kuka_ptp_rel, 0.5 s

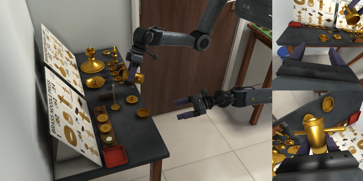R joints 24 -5 13 92 -20 -90 40, 627 -266 959, 43 7 -90, 46 84 29, 52. L joints 12 21 -59 89 19 -11 -155, 528 -21 862, 82 -51 -26, -53 -85 0, 80. Torso joints 483. Base. Camera 1206 606 1750, -44 -63 -64, -81 59 -2

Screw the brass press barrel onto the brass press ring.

R: PTP_REL {A1 -7.57, A2 13.00, A3 -11.92, A4 2.37, A5 -15.16, A6 24.06, A7 -19.32}
R: GRIP(41.7)
L: PTP_REL {A1 0.03, A2 -0.01, A3 0.01, A4 -0.08, A5 -0.02, A6 0.06, A7 0.02}
